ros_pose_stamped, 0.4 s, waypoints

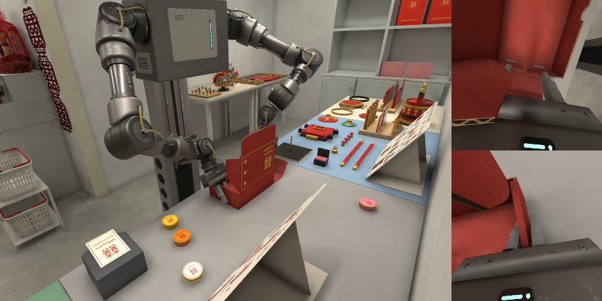R 371 -105 22, 56 2 -83, 2 -100 -1, 16. L 347 127 78, 2 -26 -97, -100 -2 -1, 59. Base. Camera 918 -626 577, -65 63 -43, 71 71 -4
right_pose: {position: {x: 0.3710, y: -0.1046, z: 0.0217}, orientation: {x: -0.956, y: -0.010, z: -0.294, w: 0.008}}
right_gripper: {position: 0.0157}
left_pose: {position: {x: 0.3466, y: 0.1267, z: 0.0777}, orientation: {x: 0.708, y: -0.694, z: 0.098, w: 0.086}}
left_gripper: {position: 0.0589}
base: {forward: 0.0000, left: 0.0000, turn_left: 0.000}

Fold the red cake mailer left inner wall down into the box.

right_pose: {position: {x: 0.3735, y: -0.1056, z: 0.0146}, orientation: {x: -0.950, y: -0.013, z: -0.311, w: 0.006}}
left_pose: {position: {x: 0.3204, y: 0.1479, z: 0.1026}, orientation: {x: 0.767, y: -0.612, z: 0.126, w: 0.149}}
left_gripper: {position: 0.0594}
